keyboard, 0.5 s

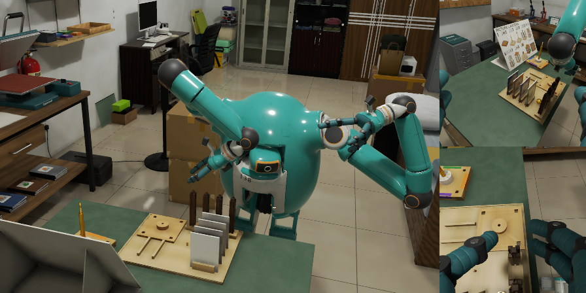R -60 661 1253, -70 69 21, 28 -1 96, 30, tips 0 -24 145, 12 24 147, -12 23 146. L 360 459 1158, -90 29 -33, -35 -3 94, 126, tips 0 75 145, 12 -74 147, -12 -74 147. Base. Camera 873, 2 40 92, 100 -4 0

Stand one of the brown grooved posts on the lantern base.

R> d3 f20 w2 q1
